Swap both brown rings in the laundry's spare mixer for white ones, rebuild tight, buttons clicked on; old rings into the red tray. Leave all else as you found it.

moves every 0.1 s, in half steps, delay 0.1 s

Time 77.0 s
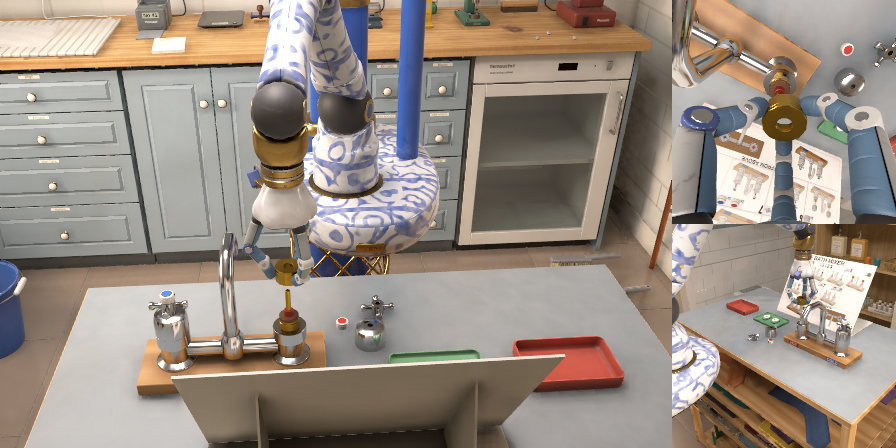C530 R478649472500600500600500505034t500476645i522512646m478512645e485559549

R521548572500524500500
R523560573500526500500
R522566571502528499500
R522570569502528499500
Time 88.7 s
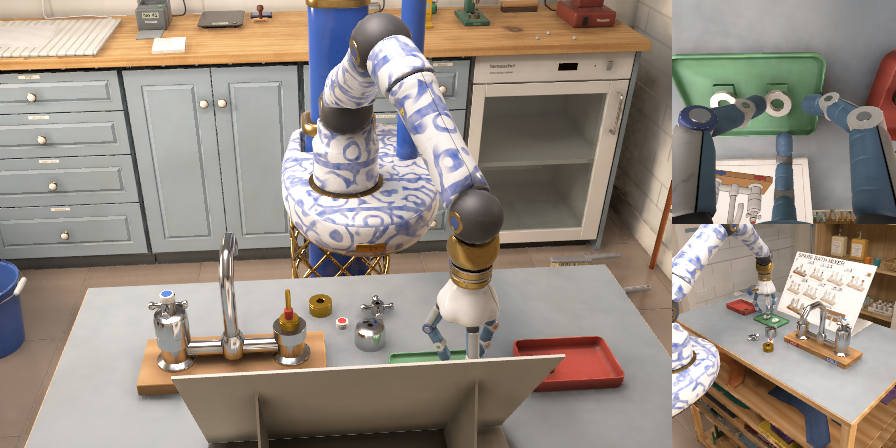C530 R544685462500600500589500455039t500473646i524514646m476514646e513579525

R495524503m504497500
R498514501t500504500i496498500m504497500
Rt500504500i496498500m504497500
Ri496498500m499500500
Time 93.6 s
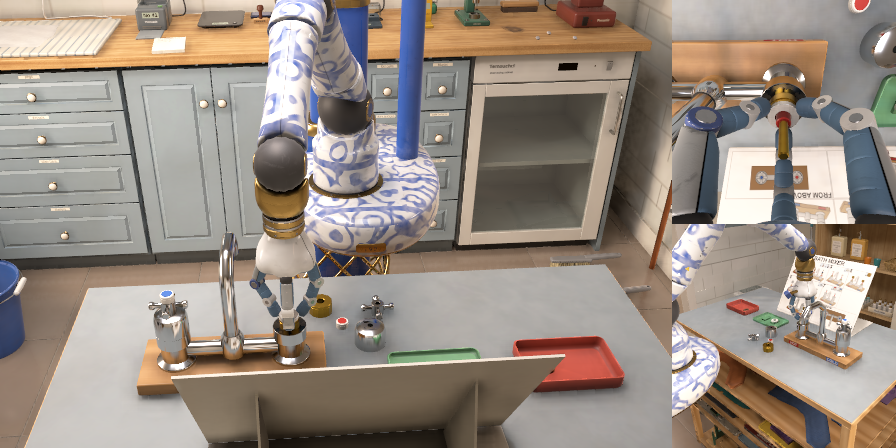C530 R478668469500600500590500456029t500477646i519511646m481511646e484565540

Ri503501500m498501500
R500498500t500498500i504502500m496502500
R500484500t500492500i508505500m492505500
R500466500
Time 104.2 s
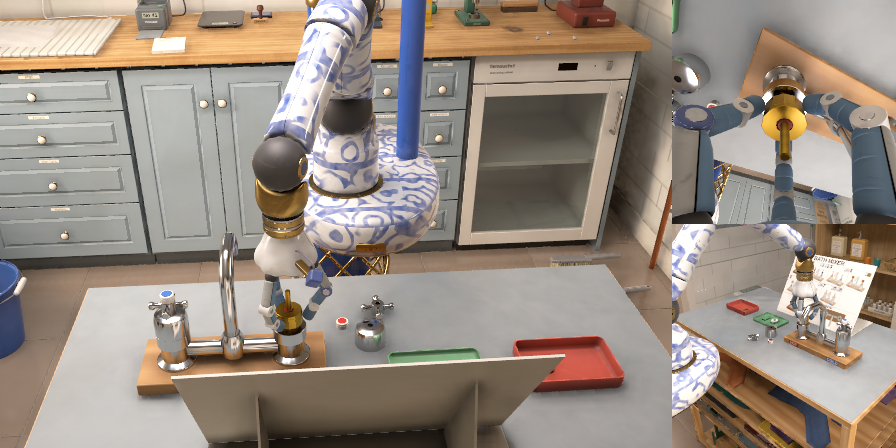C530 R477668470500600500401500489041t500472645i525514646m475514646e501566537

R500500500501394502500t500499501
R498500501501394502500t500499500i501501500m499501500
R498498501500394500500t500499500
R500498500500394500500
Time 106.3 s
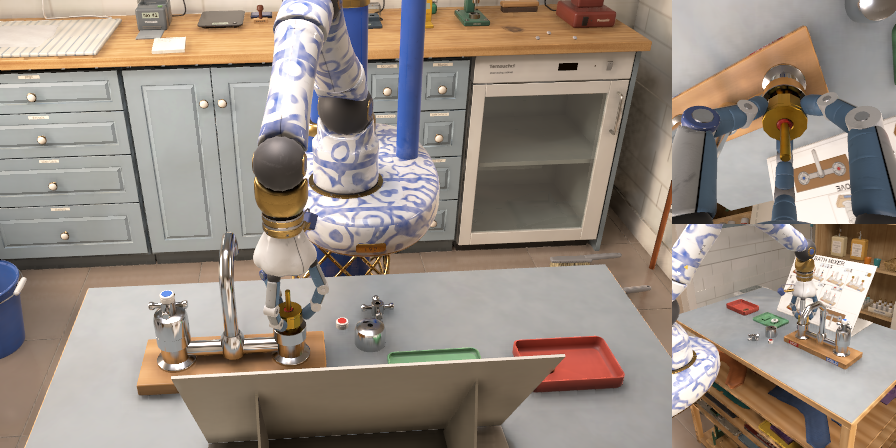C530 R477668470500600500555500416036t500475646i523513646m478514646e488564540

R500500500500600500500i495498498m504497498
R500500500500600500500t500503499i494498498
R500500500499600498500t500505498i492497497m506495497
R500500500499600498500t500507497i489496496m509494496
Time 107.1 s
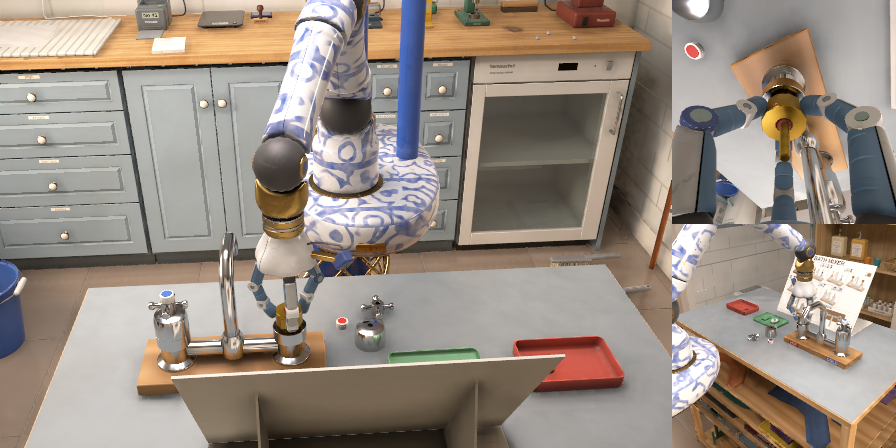C530 R477668470500600500418500443035t500474646i523512646m478513646e498565538

R500500500501600497500i487494495m512493495
R500500500500600500500t500508497i488495495m511494496
R500500500500600500500t500507497i490496496m510495496
R502500499500600500500t500506498i491496497m508495497
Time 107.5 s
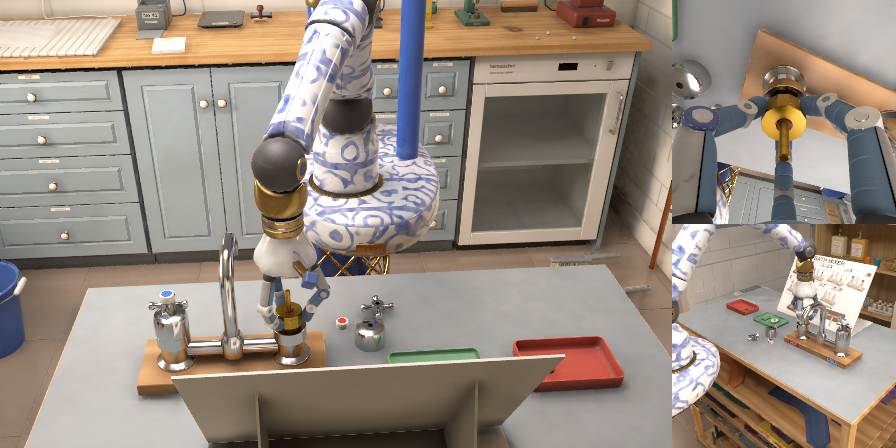C530 R477668470500600500400500506035t500474646i522513646m478513646e503566536

R500500500500602500500t500505498i492497497m507495497
R502500499500600500500
R502500499500600500500i492497497
R501500502501600497500t500506498i492496497m508495497
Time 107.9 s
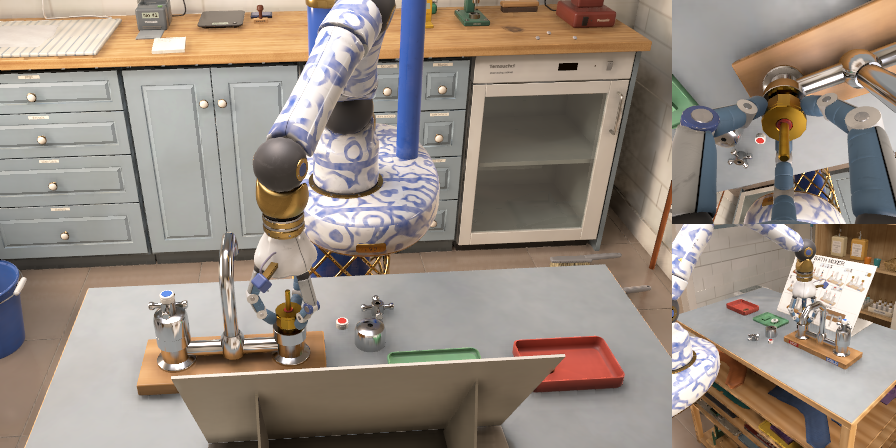C530 R477668470500600500440500580036t500474646i523513646m477513646e508568535

R501502502501600497500i491495497
R502502499500600500500t500507498i489496496m509494497
R502500499500576500500t500504499i495498499m504497499
R500500500502536499500t500499500i500501500m499500500
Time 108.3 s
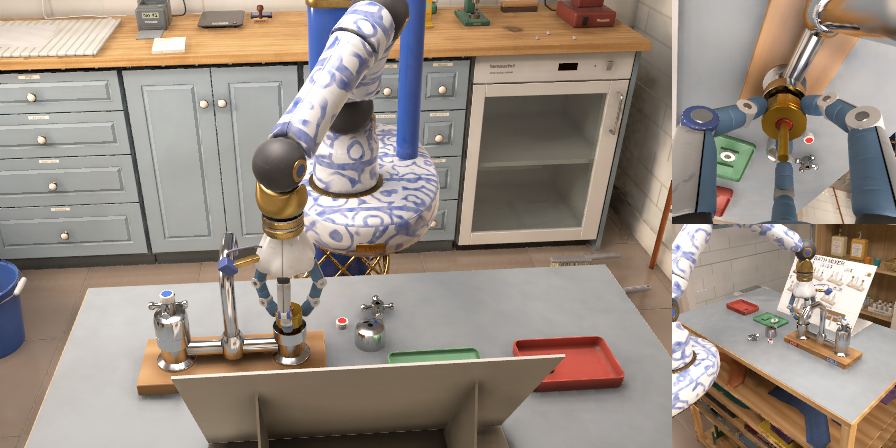C530 R477668470500600500512500599036t500474646i523512646m478513646e514570534

R500502500500484500500i501501500
R500502500500436500500t500498500i501501500m498501500
R501500502500410500500t500498500i502501500m498501500
R500498500498402501500t500498500
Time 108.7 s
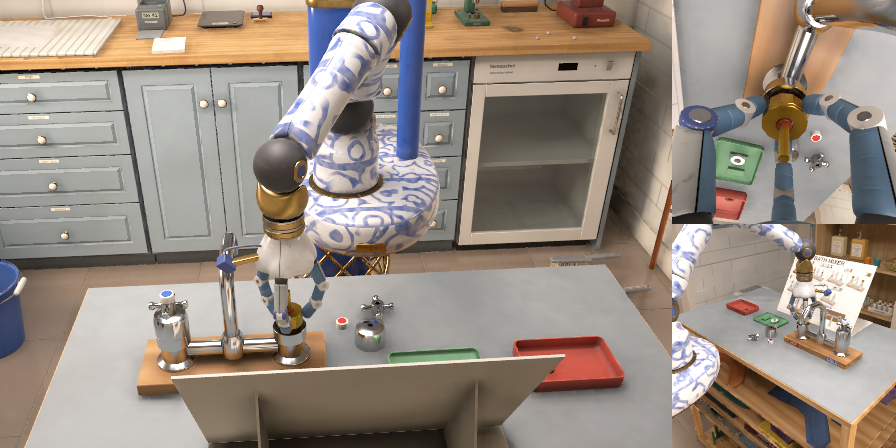C530 R477668470500600500514500599039t500473646i524514647m477513646e513570533

R500498500498400501500m499501500
R500498500498402501500m499501500
R500498500498400501500m499501500
R498498501500400500500t500499500m499501500
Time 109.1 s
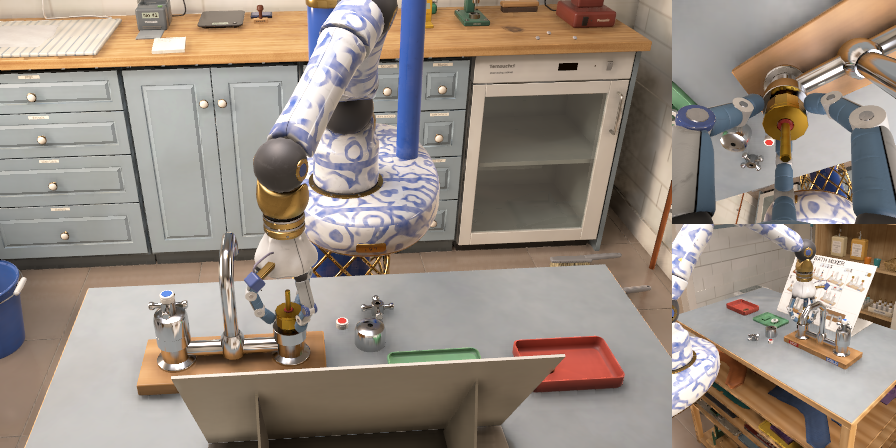C530 R477668470500600500443500582043t500470646i526515647m475514646e508567535

R498500501501402502500i501501500m499501500
R500500500498402501500
R500498500500402500500m499500500
R498498501500402500500
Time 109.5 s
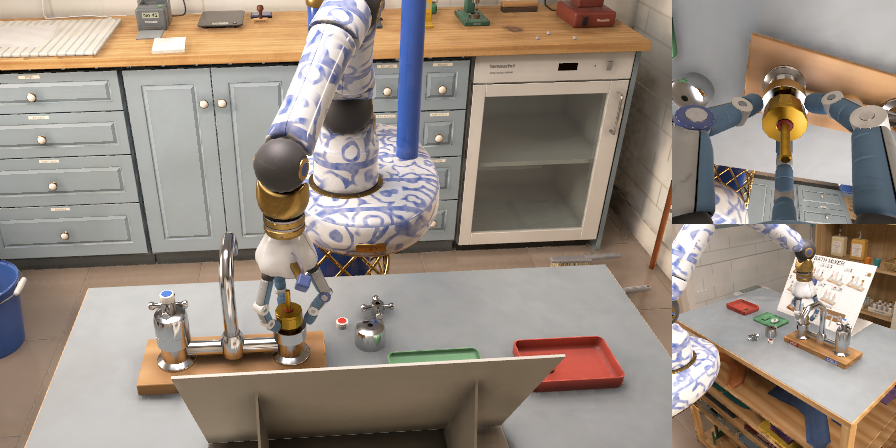C530 R477668470500600500402500519045t500470646i526515647m474515646e502566537

R499500498500402500500
R500500500498400501500
R500500500498402501500
R498498501500402500500
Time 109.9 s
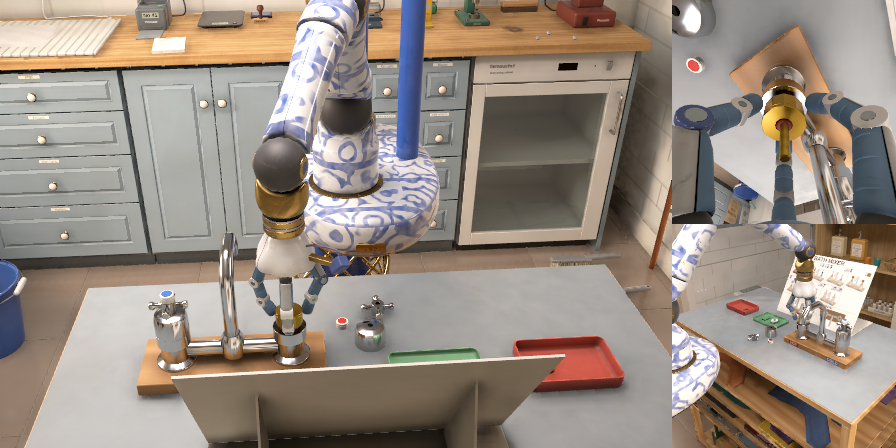C530 R477668470500600500421500439046t500469646i527516647m473515646e497565538

R498498501501400502500
R500500500501402502500
R500500500500402500500
R498500501500400500500
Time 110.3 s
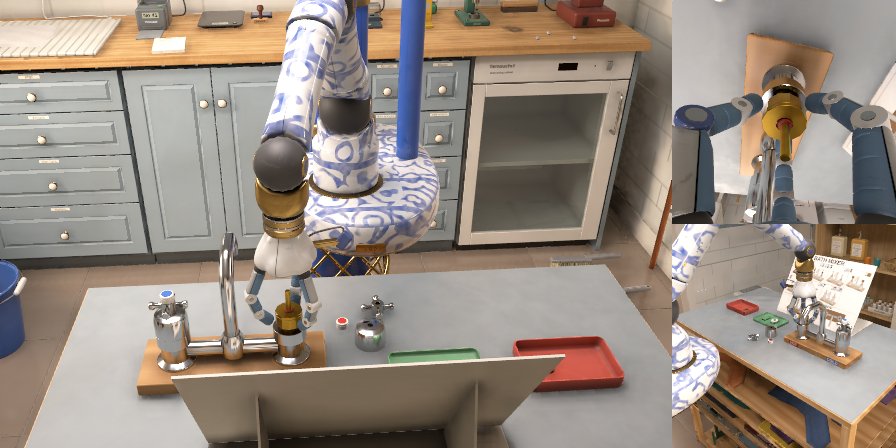C530 R477668470500600500476500403046t500469646i527516647m473515646e492564539

R498498501500402500500
R500498500501402502500
R500500500501422502500t500504500i496498500m504498500
R500500500500458500500t500508498i490494497m510494497
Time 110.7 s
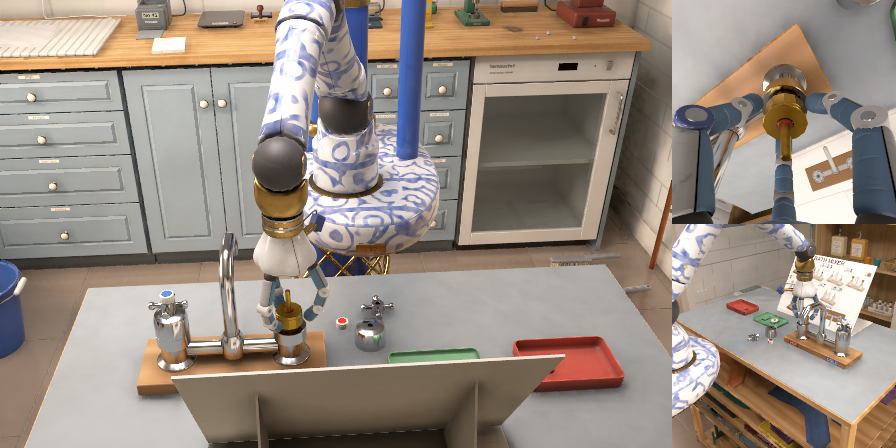C530 R477668470500600500557500418046t500469646i527516647m473515646e487565540

R500500500499484498500t500501500i498499500m501499500
Rt500503499i495497498m505497498
Rt500509497i487493495m513494495
Rt500516494i479488490m521489490
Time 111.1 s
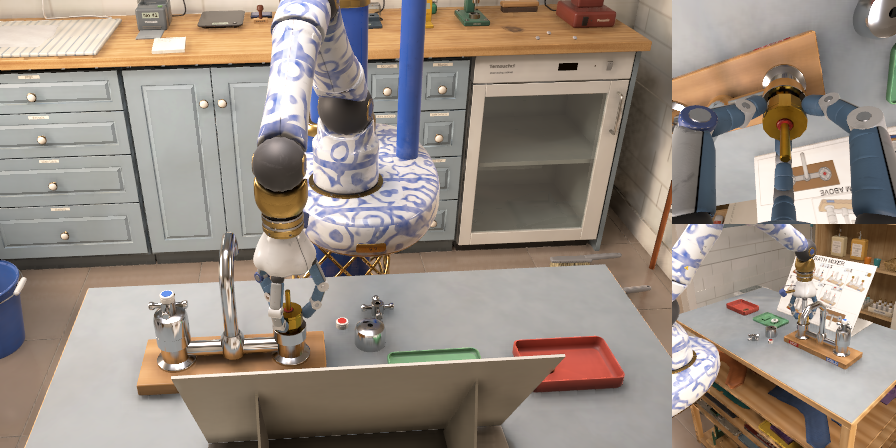C530 R477668470500600500573500431036t500474646i523514646m477513646e486565540

Rt500516493i478487488m522488489
R500500500500524500500t500514494i480488490m519489490
R500500500500564500500t500512495i483490492m517491492
R500498500500592500500t500510496i484491493m515491493
R500500500500600500500i484492493m514491494
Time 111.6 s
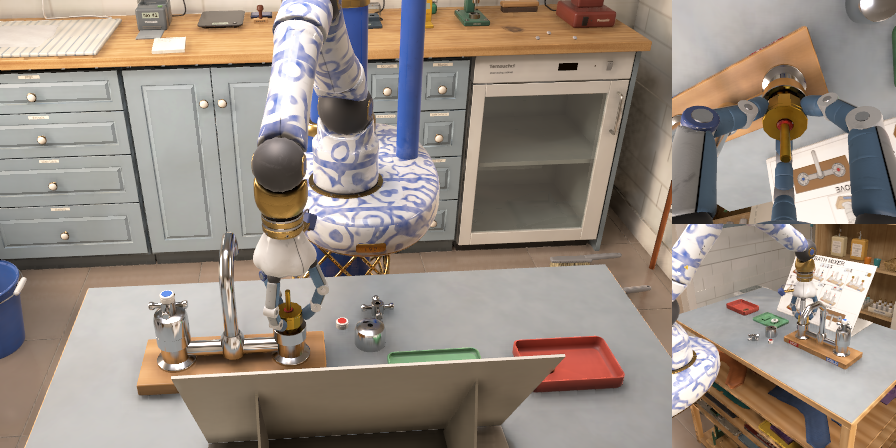C530 R477668470500600500555500417034t500475645i523513646m478513645e487565540

R500500500500600500500t500510496i485493493m513492494
R500500500500600500500t500510496
R500500500499600498500
R500500500499600498500
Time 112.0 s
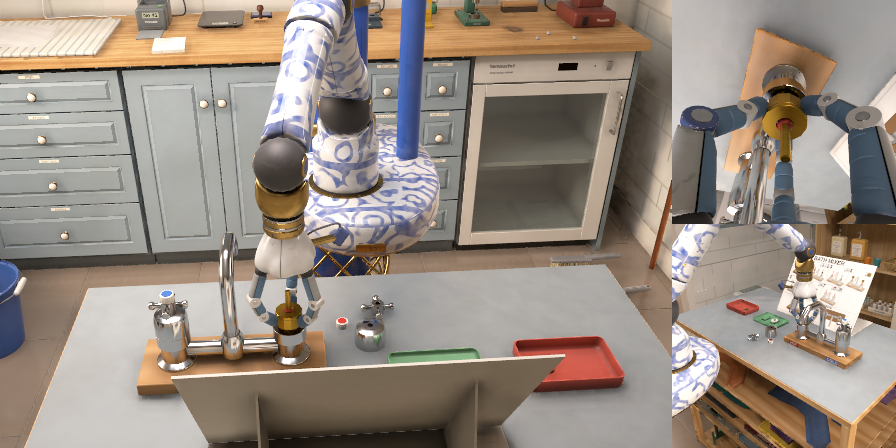C530 R477668470500600500482500402035t500475645i523513646m478512645e493565539

R500500500502600499500t500511496i484493493m514492494
R500500500502600499500
R500500500500600500500
R500500500500600500500
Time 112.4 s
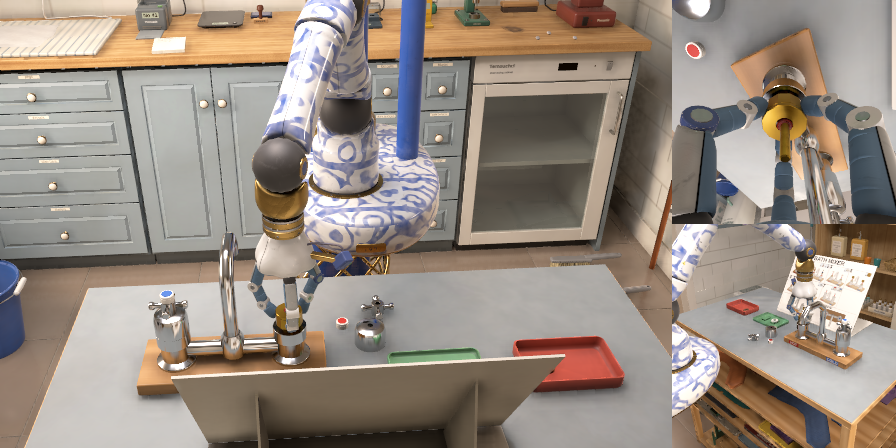C530 R477668470500600500419500442035t500475646i523513646m478512645e497565538

R500500500499602498500
R500500500499600498500
R500500500500600500500
R502500499500600500500
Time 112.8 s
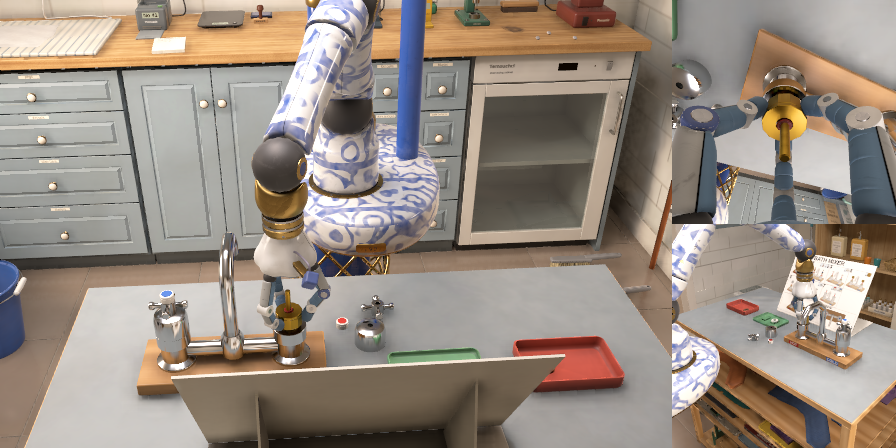C530 R477668470500600500401501516035t500475646i523513646m478512645e503566537

R500500500500600500500
R500500500502600499500
R500502500502600499500t500510496i485493494m513492494
R500502500500600500500t500509496i486494494m512492494
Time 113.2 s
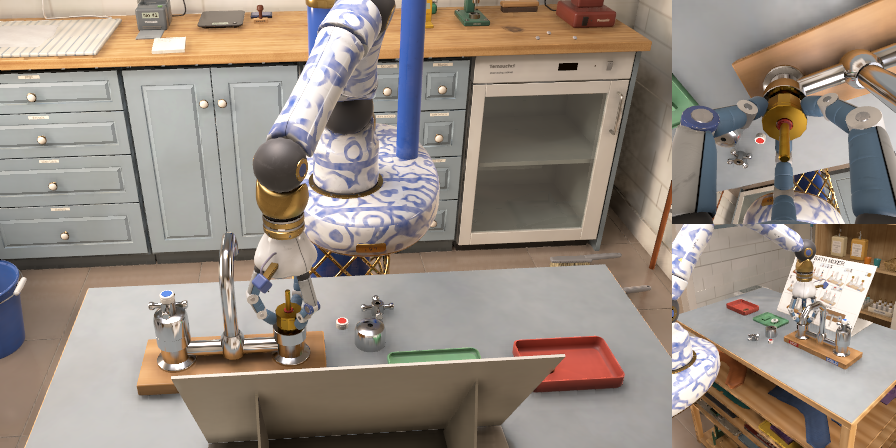C530 R477668470500600500440500580035t500475646i522513646m478512645e508568535

R501502502500600500500
R503502501500600500500
R502502499502578499500t500505499i493497498m506497498
R502500499502536499500t500501500i500500501m500501500
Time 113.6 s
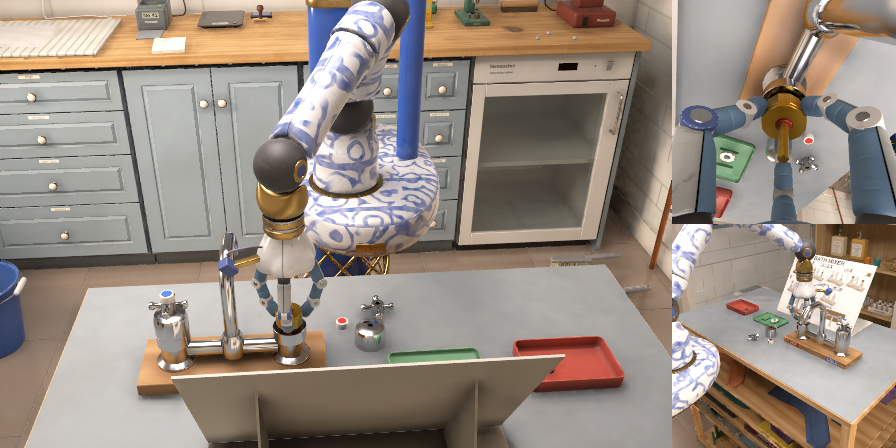C530 R477668470500600500512500599035t500474645i522513645m478512645e514570534

R500500500500484500500t500499500i501501500m499501500
R501502502498436501500t500499500i501501500m498501500
R500502500498408501500t500498500i501501499m498501500
R500498500500402500500
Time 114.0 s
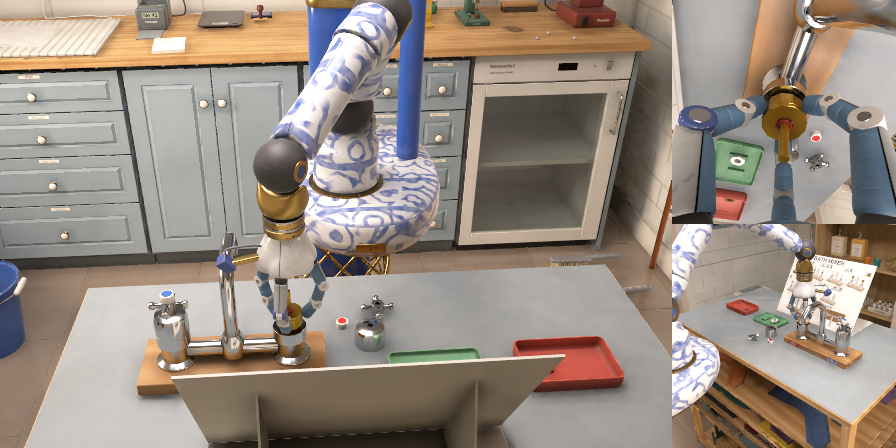C530 R477668470500600500506500600039t500472646i524514646m476513646e514570534

R500498500500400500500
R500498500498402501500
R500498500498402501500
R500500500500400500500
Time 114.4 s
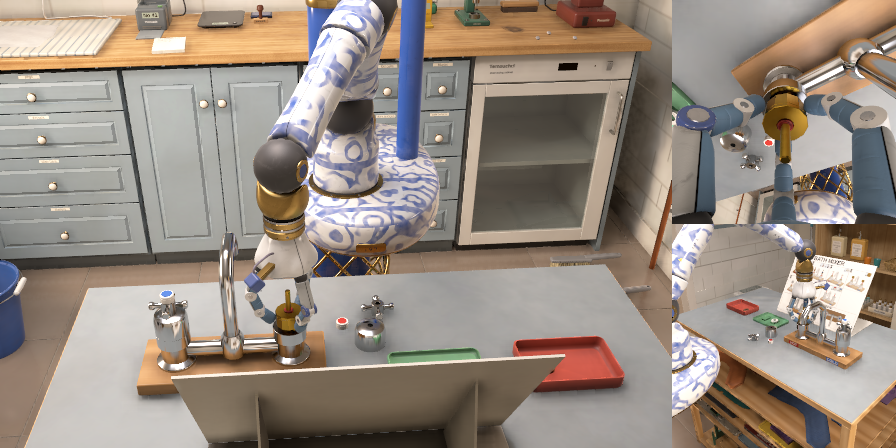C530 R477668470500600500436500576042t500471646i525515646m475514646e508567535

R498498501500400500500
R498498501500402500500
R500500500498402501500t500499500i501500500m499501500
R499500498498400501500i501500501m499501501
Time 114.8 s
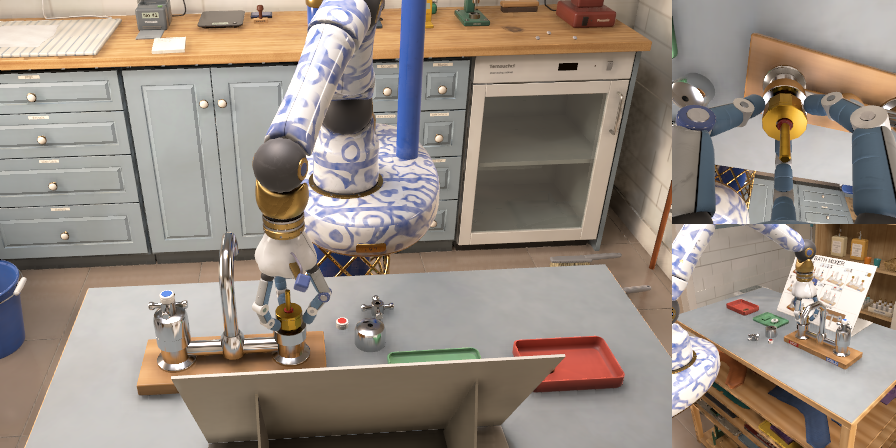C530 R477668470500600500401500511042t500471646i525515646m475514646e502566537

R500498500500402500500t500498500
R498498501500402500500m499501501
R498500501500402500500i501500500
R500500500501400502500
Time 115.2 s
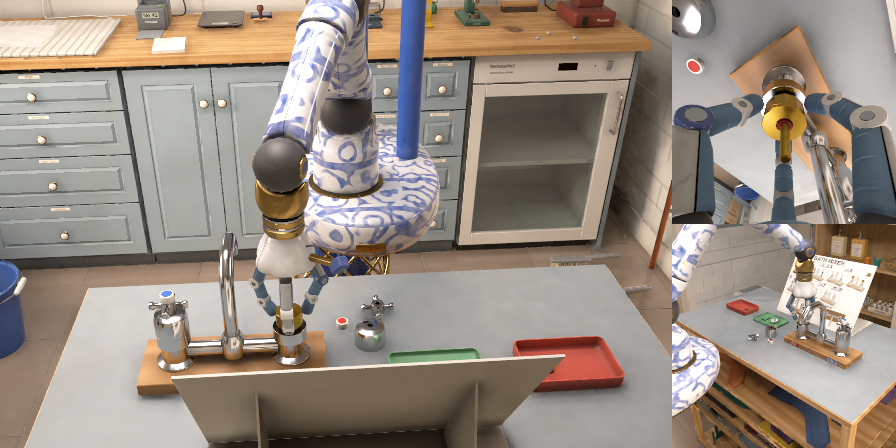C530 R477668470500600500415500447044t500470646i526515646m474515646e497565538

R500500500499402503500
R500500500498402501500
R498498501500402500500
R498498501501402502500
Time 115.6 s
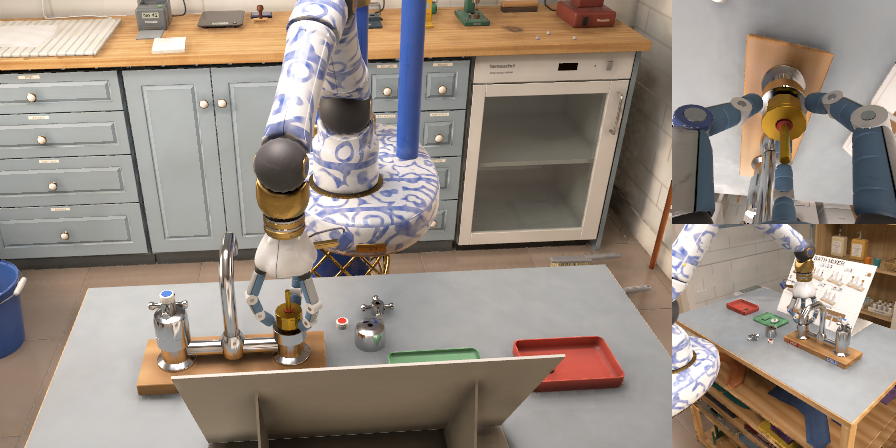C530 R477668470499600500476499403045t500469646i527515646m474515647e492564539

R500500500501402502500
R500500500500402500500
R498500501500420500500t500504501i496498501m504498500
R500500500500456500500
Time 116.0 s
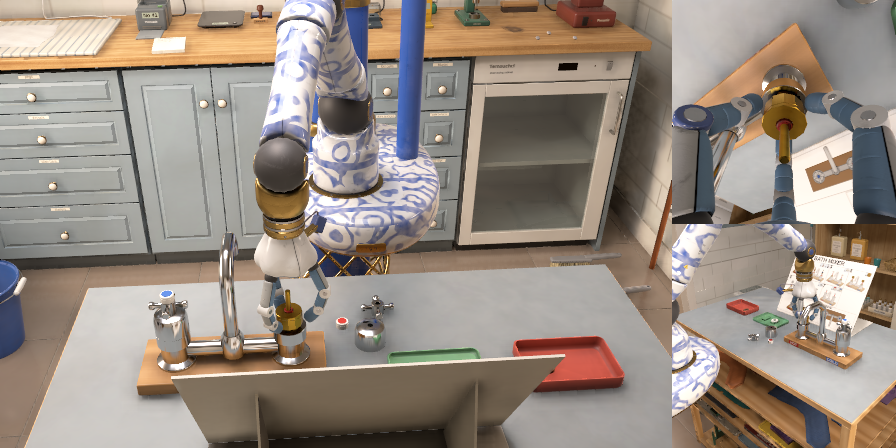C530 R477668470500600500549500413045t500469646i527515646m474515647e487565540

R502500499500484500500t500501500i499500500m501500500
Rt500507497i490495496m510494496
Rt500501500i498499500m501499500
Rt500501500i498499500m501499500
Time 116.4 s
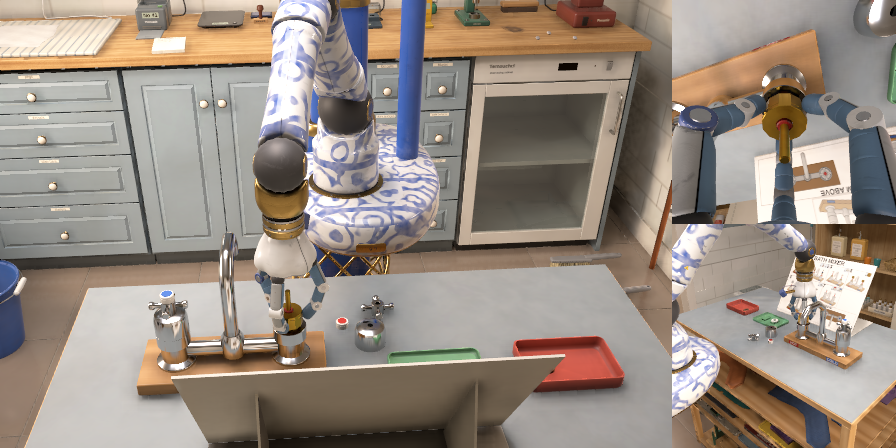C530 R477668470500600500573500431040t500472647i525514647m476514647e486565540

Rt500505498i492496497m507496497
R500500500500522500500t500510496i486492494m513492494
R500500500500564500500t500508497i488493495m512493495
R501498502502592499500i489494495m510494496
R501498502501600497500i488495495
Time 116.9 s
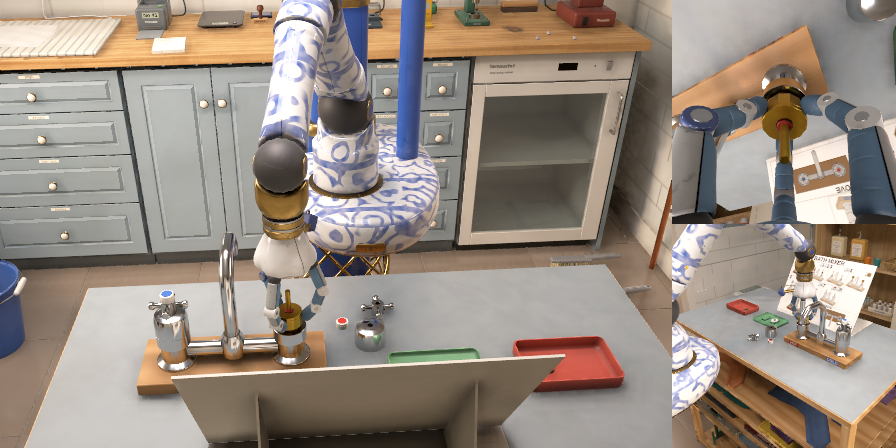C530 R477668470500600500555500416035t500474646i523512646m478513646e488565540

R500500500499602498500
R500498500500600500500i489495496
R500498500500600500500
R500500500500600500500
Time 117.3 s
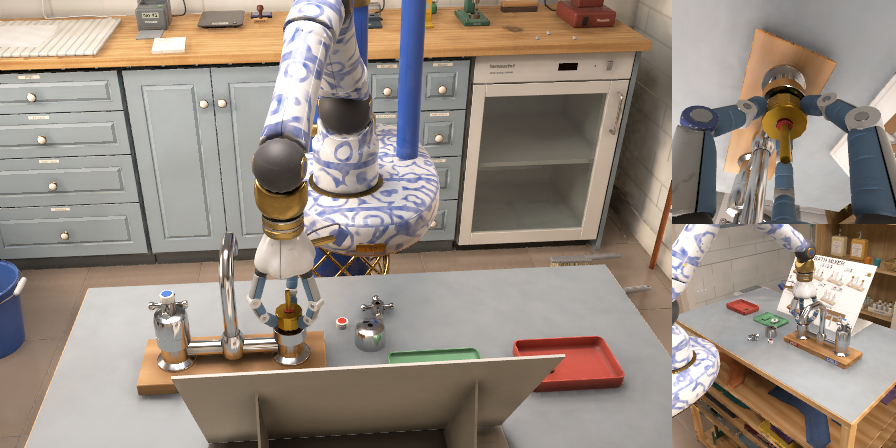C530 R477668470500600500491500400035t500474646i523513646m478513646e492565539

R500500500500600500500
R502500499499600498500
R500500500499602498500
R500500500502600499500t500507498i489496496m509494496
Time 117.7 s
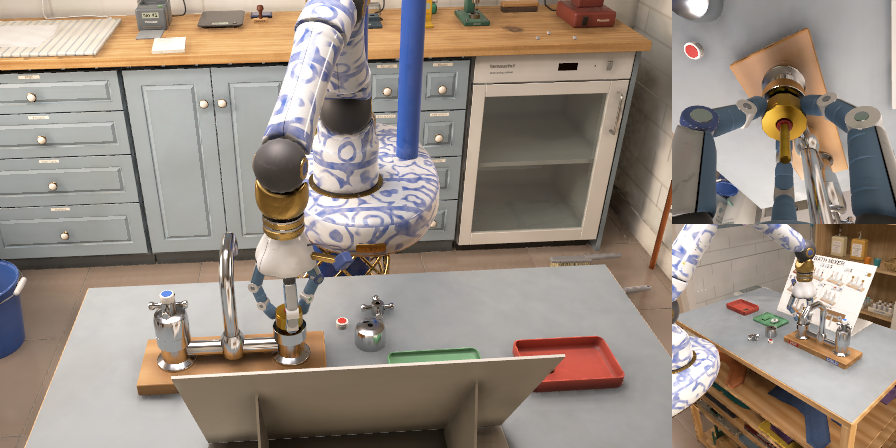C530 R477668470500600500418500442035t500474646i523512646m478513646e497565538

R502500499502600499500
R502500499500600500500t500506498
R500500500500600500500i490495496m509495497
R500500500500600500500t500505498i491496496m508495497
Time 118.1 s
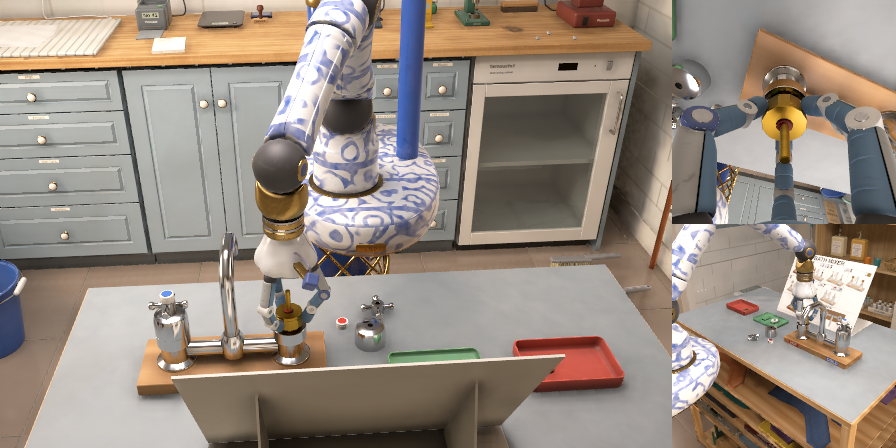C530 R477668470500600500400500506035t500474646i523513646m478513646e503566536

R500500500500602500500
R502500499500600500500i492496497m507495497
R502500499499600498500t500506498i491496497m508495497
R501500502499600498500t500507498i489495496m510494496
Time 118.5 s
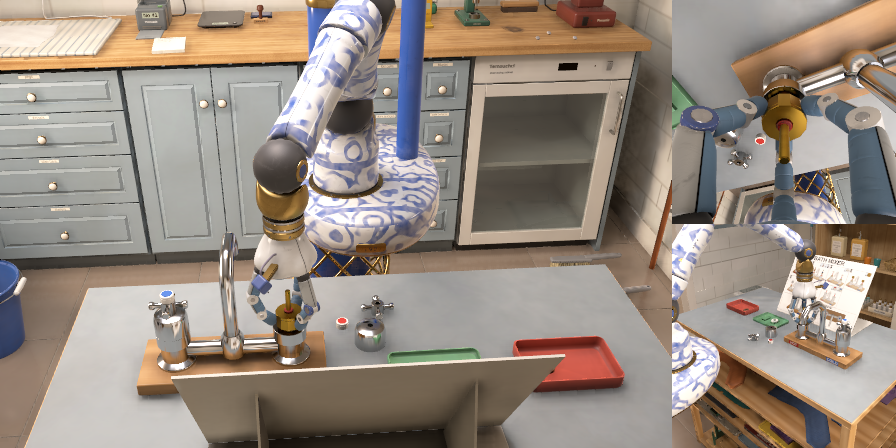C530 R477668470500600500440500580036t500474646i523513646m478513646e508568535

R501500502502600499500
R502502499502600499500
R502502499500578500500t500504499i494498498m505497498
R500500500500534500500t500499500i499500500m499500500
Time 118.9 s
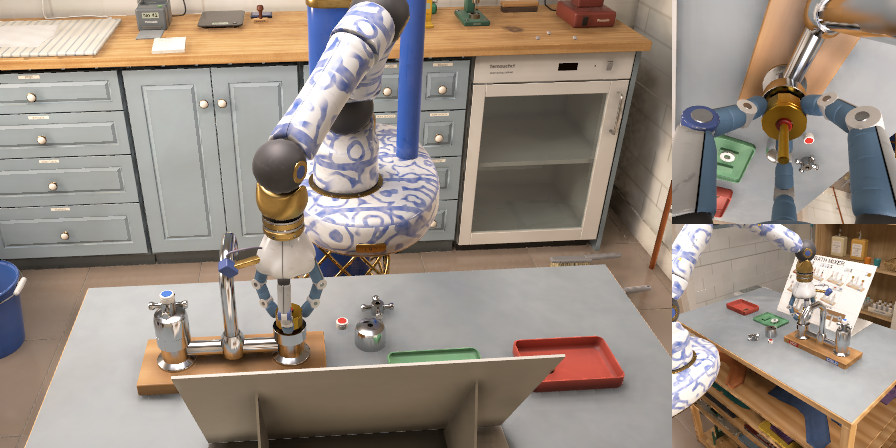C530 R477668470500600500512500599035t500474646i523513646m479513646e514570533

R500500500500482500500i501501500
R500502500501430502500t500498500i501501500m498501500
R500500500501400502500t500498500i502501500m498501500
R500498500500392500500t500498500m498502500
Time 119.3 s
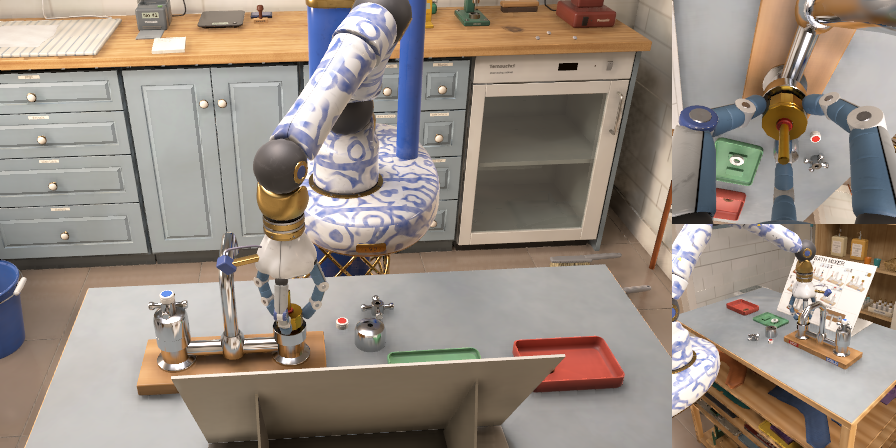C530 R477669470500600500503500600039t500472646i525514647m477513646e513570533

R500498500498392501500
R498498501498392501500
R498498501500390500500m499500500
R498500501500390500500t500499500i501501500m499500500
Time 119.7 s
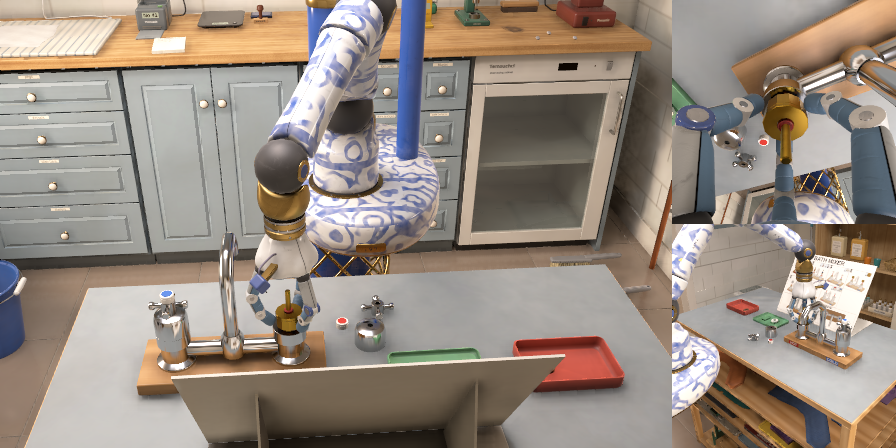C530 R477668470500600500436500577043t500470646i526514647m475515646e507567535

R500500500498392501500m499500500
R500498500498392501500
R500498500500392500500m499501500
R500500500500392500500
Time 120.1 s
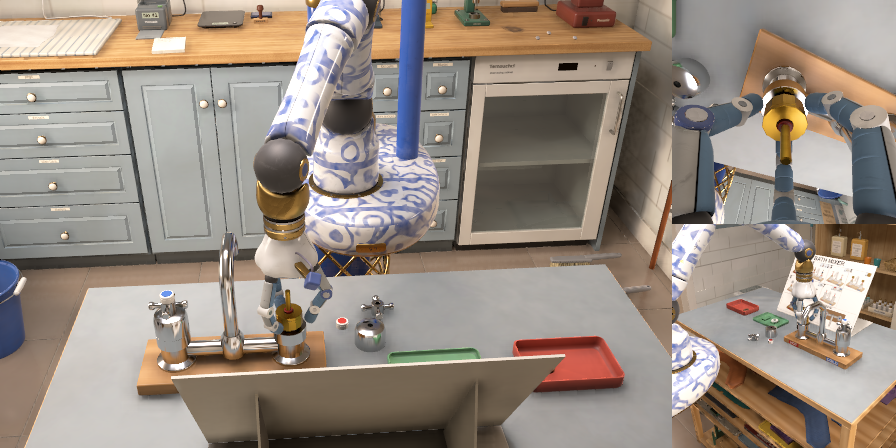C530 R477669470500600500400500504045t500470646i527515647m474515646e501566537

R498500501500394500500
R498500501501392502500
R500500500501392502500
R500498500500392500500
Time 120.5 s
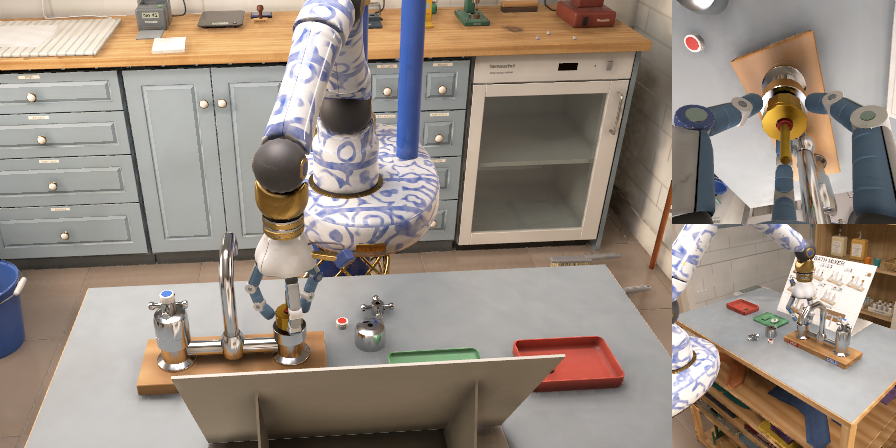C530 R477668470500600500430500429046t500469646i527515647m473516646e496565538

R498498501500392500500
R498500501500392500500
R500500500500390500500
R500500500500392500500
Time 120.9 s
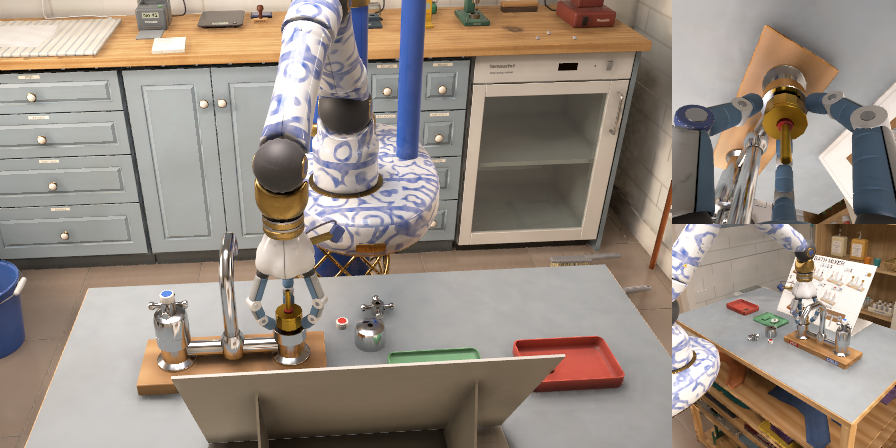C530 R477669470500600500516500401046t500469646i527515647m473516646e490565539

R500498500500416500500t500504500i496498500m504498500
R500498500500454500500
R502500499500482500500m503498500
Rt500507498i491495497m508495497
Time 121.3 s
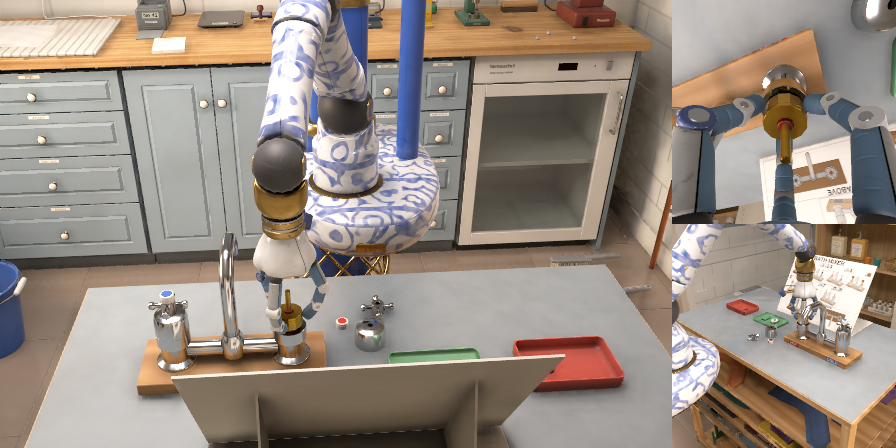C530 R477668470500600500570500429040t500472646i525514647m476515646e486565540

Rt500513495i483490492m516491493
Rt500511496i485491493m514492494
Ri486492494
R498498501500522500500t500509497i488493495m511494496
R498500501500564500500t500508497i489494496m510494496
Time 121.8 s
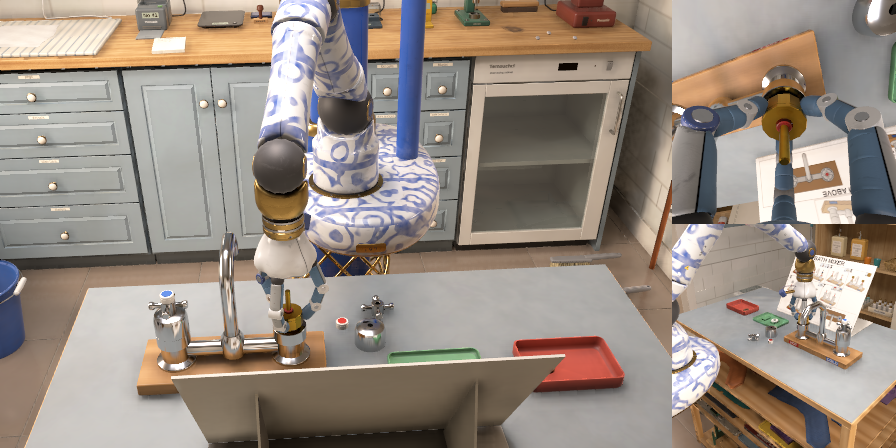C530 R477669470500600500571500430035t500475646i522513646m478513646e486565540

R500500500500592500500i489494496m509494497
R500500500500600500500t500507498i490495496m508494497
R500500500500600500500t500506498m507494497
R500500500499600498500i491496497
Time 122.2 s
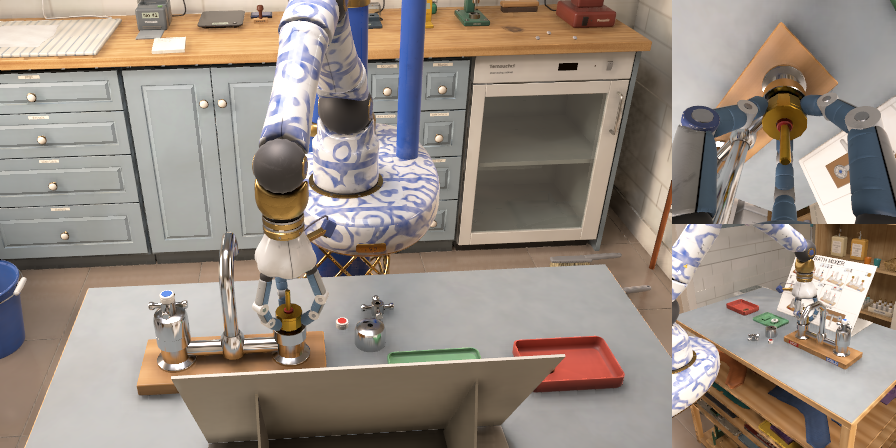C530 R477669470500600500528500404035t500475646i523513646m478514646e490565539

R500500500499600498500t500506498m506495498
R500500500500600500500t500505498i492497497
R500500500502600499500m505496498
R500500500502600499500
